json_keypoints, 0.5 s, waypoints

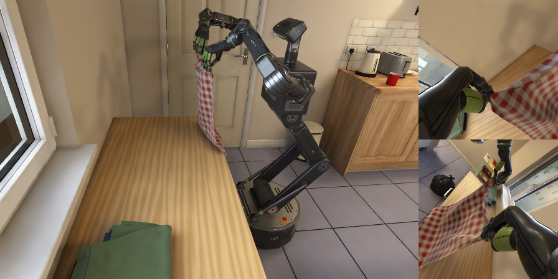R 470 -161 1243, 21 17 -96, 9 98 19, 0, tips 14 56 117, 22 46 122, 3 59 127, -13 49 122, -28 52 109. L 475 139 1242, 19 -2 -98, -98 11 -19, 0, tips 12 -53 119, 21 -54 125, 4 -59 126, -12 -50 122, -28 -52 109. Base. Camera 690 1321 1574, -17 -85 -51, -99 16 5
{"right": {"points": [444.9, -181.6, 1358.9, 469.5, -170.8, 1241.5, 471.4, -151.3, 1245.4], "thumb": [13.8, 56.2, 117.5], "index": [22.4, 46.4, 122.1], "middle": [3.1, 58.8, 126.6], "ring": [-12.8, 49.5, 122.0], "little": [-28.0, 51.6, 109.1]}, "left": {"points": [452.0, 141.2, 1359.8, 464.8, 139.7, 1240.1, 484.3, 137.6, 1243.9], "thumb": [11.6, -53.0, 118.6], "index": [21.2, -54.0, 125.2], "middle": [3.9, -58.5, 126.1], "ring": [-12.4, -50.3, 122.0], "little": [-27.6, -51.7, 109.4]}, "base": [0.0, 0.0, 0.000]}

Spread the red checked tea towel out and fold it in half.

{"right": {"points": [384.0, -180.4, 1410.3, 395.0, -169.5, 1290.9, 397.1, -149.9, 1294.6], "thumb": [19.7, 76.2, 104.0], "index": [19.2, 35.1, 115.9], "middle": [4.8, 42.6, 118.5], "ring": [-12.8, 50.1, 122.0], "little": [-28.0, 51.6, 109.2]}, "left": {"points": [391.4, 140.0, 1410.4, 390.8, 140.7, 1290.0, 410.6, 138.5, 1291.5], "thumb": [20.3, -75.8, 104.1], "index": [19.0, -33.6, 114.5], "middle": [4.1, -45.9, 119.8], "ring": [-12.5, -51.1, 122.1], "little": [-27.5, -52.1, 109.4]}, "base": [-0.1, 0.0, 0.000]}
